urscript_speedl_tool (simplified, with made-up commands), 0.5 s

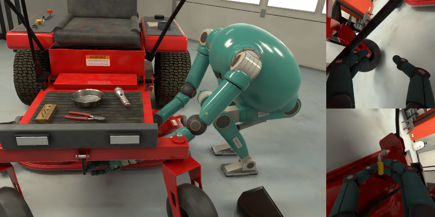R -201 914 1321, -83 48 -28, -55 -79 28, 7, tips 0 -13 145, 12 12 146, -12 12 146. L -287 887 1059, -93 32 -19, 20 85 49, 55, tips 0 37 145, 12 -36 147, -12 -36 147. Base. Camera 1086, 2 46 89, 100 -5 0

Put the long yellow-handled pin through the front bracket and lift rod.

right: speedl(in_tool([0.001, 0.013, 0.021, 0.00, 0.00, 0.00]), a=5)
right: rq_move(255)
right: set_thumb([0.000, 0.000, 0.000])
right: set_index([0.000, 0.000, 0.000])
right: set_middle([0.000, 0.000, 0.000])
left: speedl(in_tool([0.000, 0.000, 0.000, 0.00, 0.00, 0.00]), a=5)
left: rq_move(140)
left: set_thumb([0.000, 0.000, 0.000])
left: set_index([0.000, 0.002, 0.000])
left: set_middle([0.000, 0.000, 0.000])
set_base([0.000, 0.000, 0.000])
